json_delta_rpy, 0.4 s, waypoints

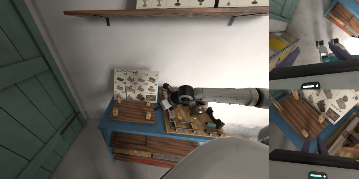R 420 -417 133, 52 -1 -86, -4 -100 -1, 25. L 299 230 348, 0 0 -100, 0 -100 0, 128. Base. Head -33 35. Camera 144 -48 602, 69 -45 -58, -54 -84 0

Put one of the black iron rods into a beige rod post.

{"right": {"position": {"x": -15.9, "y": -30.4, "z": -9.0}, "rotation": {"roll": -0.1, "pitch": 1.9, "yaw": -29.0}, "grip": 0.17}, "left": {"position": {"x": 0.1, "y": 0.0, "z": 0.1}}}
